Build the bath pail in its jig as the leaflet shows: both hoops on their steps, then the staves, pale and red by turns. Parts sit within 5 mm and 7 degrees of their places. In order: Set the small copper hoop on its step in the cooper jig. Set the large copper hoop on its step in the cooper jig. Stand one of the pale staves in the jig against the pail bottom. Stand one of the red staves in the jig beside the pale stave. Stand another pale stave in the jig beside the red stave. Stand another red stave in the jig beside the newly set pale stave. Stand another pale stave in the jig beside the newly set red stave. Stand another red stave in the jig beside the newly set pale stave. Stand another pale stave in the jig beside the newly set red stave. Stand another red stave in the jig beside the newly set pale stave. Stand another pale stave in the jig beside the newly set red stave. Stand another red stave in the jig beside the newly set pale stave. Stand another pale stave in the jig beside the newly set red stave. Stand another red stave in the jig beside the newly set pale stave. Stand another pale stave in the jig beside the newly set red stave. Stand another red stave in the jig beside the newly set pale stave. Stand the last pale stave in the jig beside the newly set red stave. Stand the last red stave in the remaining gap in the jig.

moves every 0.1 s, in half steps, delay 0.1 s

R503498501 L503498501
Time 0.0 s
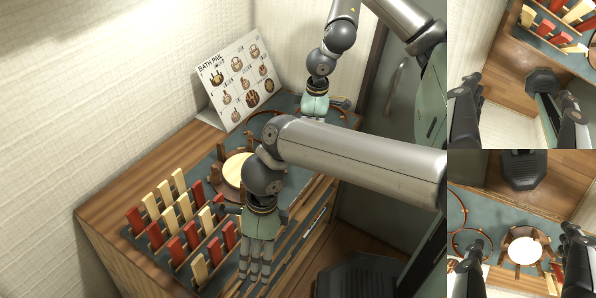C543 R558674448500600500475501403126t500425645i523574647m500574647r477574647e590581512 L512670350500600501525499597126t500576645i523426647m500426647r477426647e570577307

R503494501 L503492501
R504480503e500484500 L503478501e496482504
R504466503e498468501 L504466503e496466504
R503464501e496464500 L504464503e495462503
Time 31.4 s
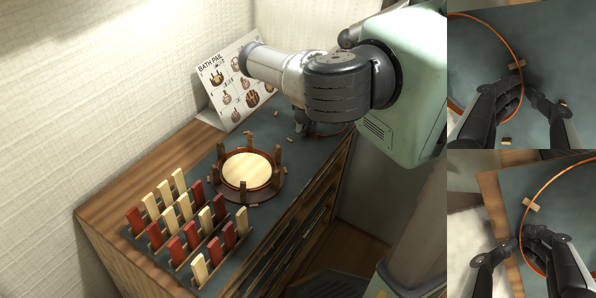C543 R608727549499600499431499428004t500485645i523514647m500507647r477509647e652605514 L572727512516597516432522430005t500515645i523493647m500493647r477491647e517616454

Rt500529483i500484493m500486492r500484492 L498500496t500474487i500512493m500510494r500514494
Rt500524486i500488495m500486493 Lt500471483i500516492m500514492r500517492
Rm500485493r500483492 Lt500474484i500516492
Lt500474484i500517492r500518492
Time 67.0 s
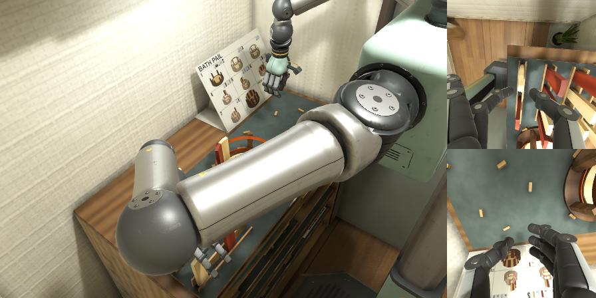C543 R543688526500600500431500428024t500478645i523520646m500520646r477520646e610583524 L470695364509599493423512563026t500522645i523401632m500479646r477398630e477588306

Li500497498
Li500497497
hold
Li500498498
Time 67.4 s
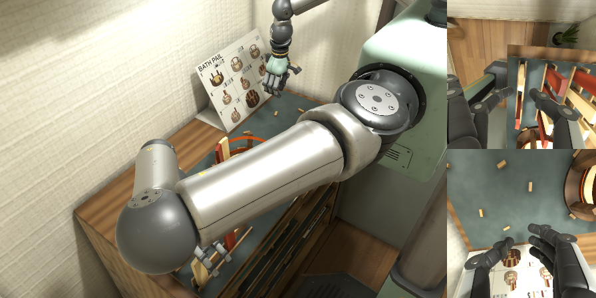C543 R543688526500600500431500428024t500478645i523520646m500520646r477520646e610583524 L471695364509599493423512563026t500522645i523400631m500479646r477398630e477588306

L502502499
Re495502498 L504518500500502500500e494510510
L508532498t500498500i500498498m500502500e491516513
Re496504500 L507538496500502500500t500496500m500504500e493520513
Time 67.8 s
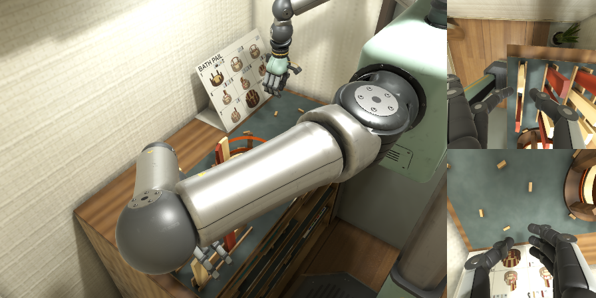C543 R543688526500600500431500428024t500478645i523520646m500520646r477520646e610583524 L471699364510599493424512564025t500522645i523399631m500479646r477398630e477590307

L505536497t500496500m500504500e493516513
L507530496t500496500m500504500e495514512
L504518498t500496500m500504500
Lt500496500m500504500
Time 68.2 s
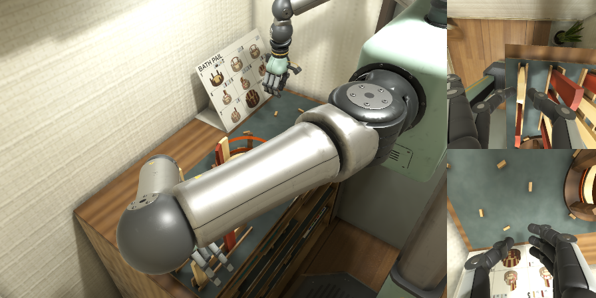C543 R543688526500600500431500428024t500478645i523520646m500520646r477520646e610583524 L472706364510599493424512564016t500518645i523400632m500484646r477398630e476593309

Lt500496500m500504500
Lt500496500m500505500
Lt500496500m500505500
Lt500501500m500501500
L502494499t500496498i500498498m500507496
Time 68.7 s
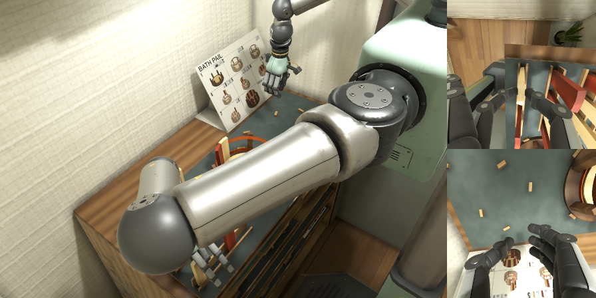C543 R543688526500600500431500428024t500478645i523520646m500520646r477520646e610583524 L472706364509599493424512564008t500514645i523400632m500488647r477398630e476593309

L502484499t500491496i500502501m500515493r500504503
L501468502t500487494i500505504m500518491r500507506
L499450503t500488495i500506505
L498430505500498500500i500504503r500506505
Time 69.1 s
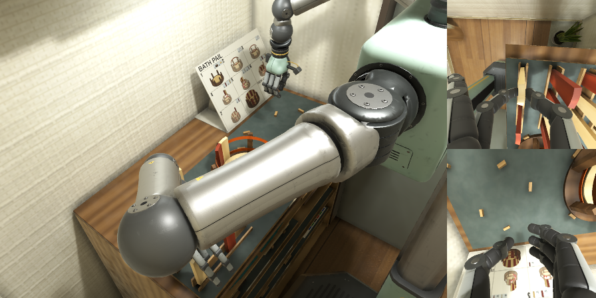C543 R543688526500600500431500428024t500478645i523520646m500520646r477520646e610583524 L472701364509599493424512564006t500513644i523406636m500490646r477402633e477592306

L499410516500494500500i500503502r500507505
L501402533498488501500i500503502r500506504
L506410562498482501500r500504503e474468542
L509426589499478498500i500503502r500505503e459454574
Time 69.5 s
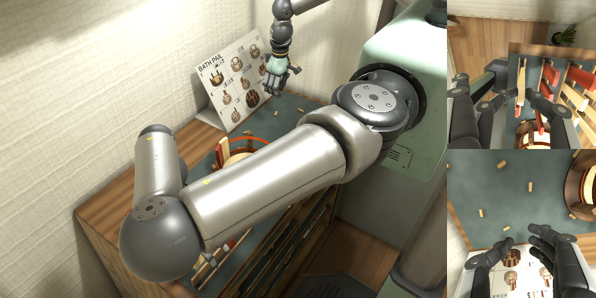C543 R543687526500600500431500428024t500478645i523520646m500520646r477520646e610583524 L471682369509599494420511559006t500513644i523410639m500490646r477410639e476587308

L511448606499474498500e455442597
L515464614500470500500r500502501e460446607
L517476617500468500500r500502501e466460611
L520484615500468500500r500503501e475464615
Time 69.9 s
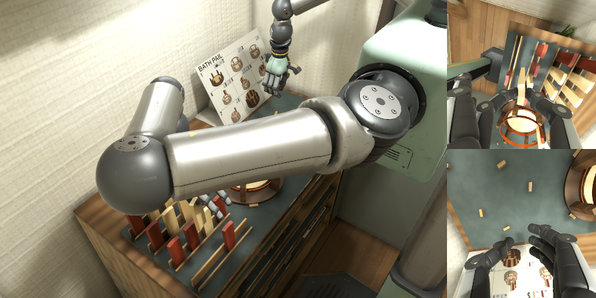C543 R543688527500600500431500428024t500478645i523520646m500520646r477520646e610583524 L474672393511599495410512541006t500513644i523412641m500490646r477414641e468576330

L520490615500468500500e483472616
L518496616502468499500r500503502e490488613
L517498619502468499500r500505502
L517498619500470500500
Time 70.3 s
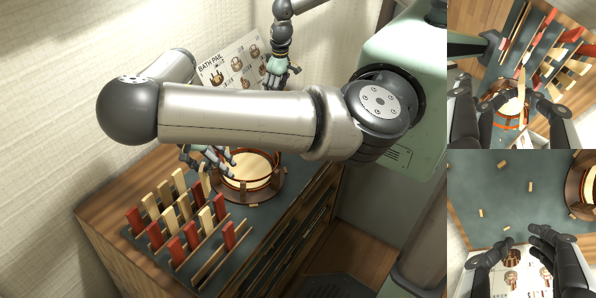C543 R543688526500600500431500428024t500478645i523520646m500520646r477520646e610583524 L478670419512599497402512518006t500513644i523413641m500490646r477417643e466572354

L517500619501472502500r500502501
L517500614503474501500r500502501
L516498604503478501500
L513500583501484502500e523504580
